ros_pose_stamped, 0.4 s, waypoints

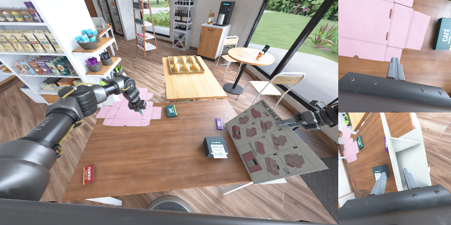R 523 -573 251, 29 51 -81, 9 -86 -50, 45. L 688 242 119, 18 -8 -98, 0 -100 8, 0. Base. Camera 130 4 735, 68 4 -73, 6 -100 0
right_pose: {position: {x: 0.5228, y: -0.5726, z: 0.2509}, orientation: {x: -0.952, y: -0.003, z: -0.154, w: 0.265}}
right_gripper: {position: 0.0454}
left_pose: {position: {x: 0.6883, y: 0.2418, z: 0.1187}, orientation: {x: 0.995, y: 0.006, z: 0.089, w: 0.042}}
left_gripper: {position: 0.0000}
base: {forward: 0.0000, left: 0.0000, turn_left: 0.000}

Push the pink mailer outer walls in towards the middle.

right_pose: {position: {x: 0.5050, y: -0.5979, z: 0.3141}, orientation: {x: -0.953, y: -0.003, z: -0.154, w: 0.261}}
left_pose: {position: {x: 0.6881, y: 0.2421, z: 0.1186}, orientation: {x: 0.995, y: 0.006, z: 0.089, w: 0.042}}
base: {forward: 0.0001, left: 0.0000, turn_left: 0.000}
